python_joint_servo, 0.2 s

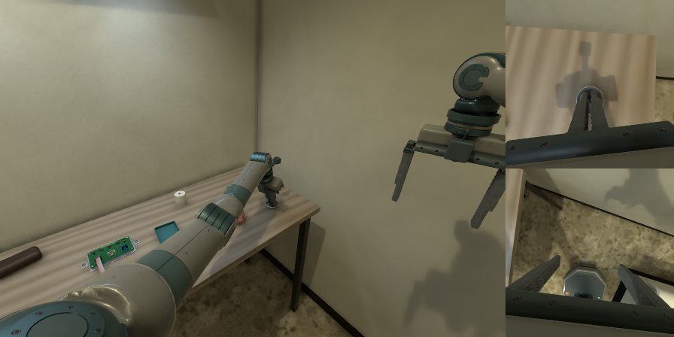R joints 111 4 -93 61 -71 98 -122, 680 31 330, 0 0 -100, 0 -100 0, 128. L joints 59 29 -10 43 28 -81 170, 832 552 20, 38 3 -93, 8 -100 0, 7. Torso joints 650. Camera 126 62 625, 68 58 -45, 65 -76 0
right.servo_j([1.930, 0.069, -1.632, 1.070, -1.240, 1.710, -2.127])
right.gripper.move(0.128)
left.servo_j([1.032, 0.509, -0.173, 0.748, 0.490, -1.406, 2.961])
left.gripper.move(0.007)
torso.move(0.650)

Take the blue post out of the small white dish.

right.servo_j([1.930, 0.068, -1.632, 1.068, -1.240, 1.710, -2.129])
left.servo_j([1.034, 0.508, -0.174, 0.742, 0.490, -1.404, 2.959])
left.gripper.move(0.004)
